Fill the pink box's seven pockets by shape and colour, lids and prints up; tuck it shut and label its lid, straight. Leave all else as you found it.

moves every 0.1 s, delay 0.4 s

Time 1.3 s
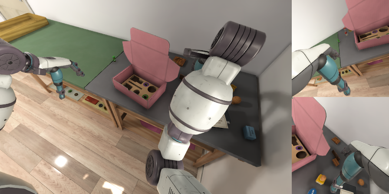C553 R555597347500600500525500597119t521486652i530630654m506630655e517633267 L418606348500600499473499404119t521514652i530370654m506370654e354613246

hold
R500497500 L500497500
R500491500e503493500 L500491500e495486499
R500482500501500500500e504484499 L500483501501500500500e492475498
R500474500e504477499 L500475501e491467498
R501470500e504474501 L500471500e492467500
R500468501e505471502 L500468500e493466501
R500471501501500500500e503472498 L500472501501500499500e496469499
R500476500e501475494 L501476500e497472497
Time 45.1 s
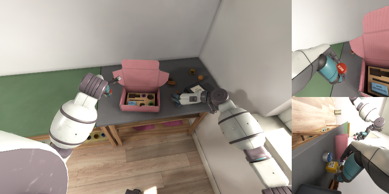C553 R556664378471556578405491471037t521518654i521597655m509554593e619636237 L448642365510598517557508418026t521474653i522413654m509444579e398650254

L556514513499498497500e546509517
L554516519500498496500e545506518
L552516524500498496500e544503519
L549517527500497496500e542501520
L547517530500497496500e541498520
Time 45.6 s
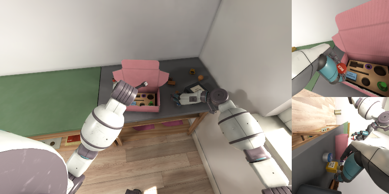C553 R556664378471556578405491471037t521518654i521597655m509554593e619636237 L477648362513598517561506421026t521474653i522413654m509444579e418656257

L541520528500497496500e535498516
L533520524500498497500
L522521517
L511520509501499499500e502499502
L503515503501499499500e492499502
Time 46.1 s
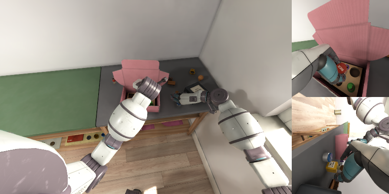C553 R556665378471556578405491471037t521518654i521597655m509554593e619636238 L503657375517597516565501424026t521474653i522413654m509444579e440658267

L499508500e491500501
hold
hold
hold
hold
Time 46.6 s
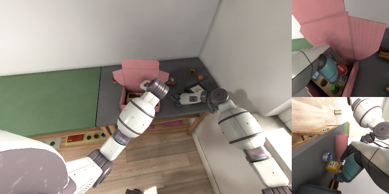C553 R556665378471556578405491471037t521518654i521597655m509554593e619636238 L511666381519597517567500426026t521474653i522413654m509444579e447657271

L498501501e494499503
L498502501e489498506
L498502501e486497508
Le488497507
L499503500
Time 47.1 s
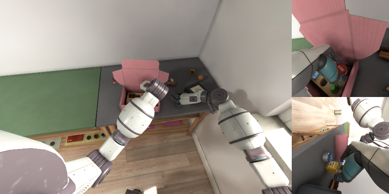C553 R556664378471556578405491471037t521518654i521597655m509554593e619636237 L511666380519597517567500426026t521474653i522413654m509444579e446657271

L500504499
L500507499
L501506500
L500504500
hold
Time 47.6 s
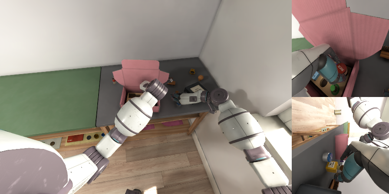C553 R556665378471556578405491471037t521518654i521597655m509554593e619636238 L510667381519597517567500426026t521474653i522413654m509444579e441655274

hold
Lt499491498
hold
L500501500
L500502500
Le495499502
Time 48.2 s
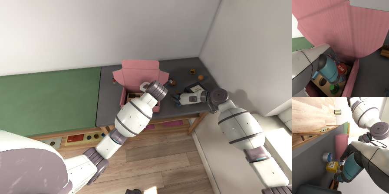C553 R556665378471556578405491471037t521518654i521597655m509554593e619636238 L510669381519597517567500426025t522474653i522413654m509444579e441656273

L500503500e491498506
Lt500495499i501505499e491498506
Lt500501500i500501500
Li500499500
hold
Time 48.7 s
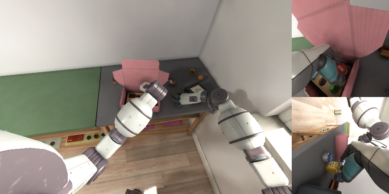C553 R556665378471556578405491471037t521518654i521597655m509554593e619636238 L510669381519597517567500426025t521474653i522413654m509444579e441656274

Lt500502500i500499500
hold
L500503501t499506501i499497500
hold
Lt499507501i499496500
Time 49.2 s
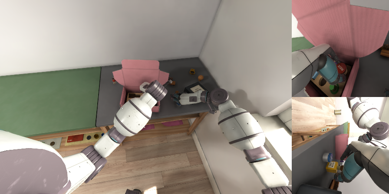C553 R556665378471556578405491471037t521518654i521597655m509554593e619636238 L510669381520597517567499426027t522474653i522410655m509444579e439655275

Li500499500
Lt499507500
Lt499508500i500501500
hold
hold
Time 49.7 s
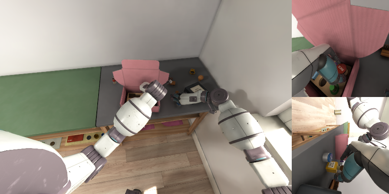C553 R556665378471556578405491471037t521518654i521597655m509554593e619636238 L510669381520597517567499426030t522476653i522407655m509444579e439655276

Lt499505501
Li500501500
R500497500 L501500499
R500491500498500500500 L500492498500501500500
R501485500496500499500 L498481495500503501500
R502481499494499498500 L493470488500508501500t500498500i500499500m500501503e484496504
R501484498493499497500 L487468480499513501500i500497500m500501507e472496502
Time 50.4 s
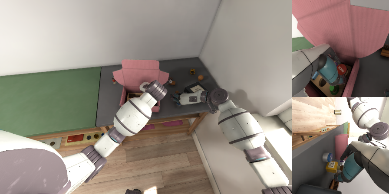C553 R556664378471556578405491471037t521518654i521597655m509554593e619636238 L510669381520597517567499426033t521479653i522408655m509444579e439655276

R500489500493500497500 L477468475498516502500t501496500m500500507e461495498
R499499502494500498500 L468469476498518502500t500498500m500500508e454493496
R499508503496500499500 L459470481498517502500m500500506e447489495
R499517502 L452475488498516502500m500501505e443486495
R499519501499500500500 L447479495499514502500m500501503e441483493
